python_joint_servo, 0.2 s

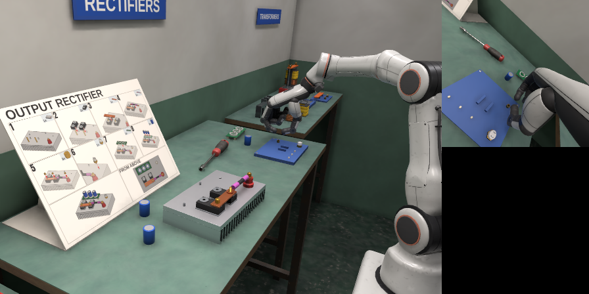R joints 43 12 88 14 73 -88, 569 -306 42, 0 0 -100, 97 22 0, 4, tips 24 49 155, 25 85 157, 9 62 105, -14 57 94, -30 55 85. Torso joints 256. Base. Camera 155 950 476, 43 -83 -36, -87 -48 6
arm.servo_j([0.748, 0.209, 1.532, 0.244, 1.273, -1.529])
arm.gripper.move(0.004)
arm.move_thumb(0.024, 0.049, 0.155)
arm.move_index(0.025, 0.085, 0.157)
arm.move_middle(0.009, 0.062, 0.105)
arm.move_ring(-0.014, 0.057, 0.094)
arm.move_little(-0.030, 0.055, 0.085)
torso.move(0.256)
base.move(0.000, 0.000, 0.000)

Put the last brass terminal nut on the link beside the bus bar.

arm.servo_j([0.746, 0.209, 1.547, 0.254, 1.253, -1.532])
arm.move_index(0.025, 0.084, 0.157)
arm.move_middle(0.009, 0.062, 0.106)
arm.move_little(-0.030, 0.055, 0.084)
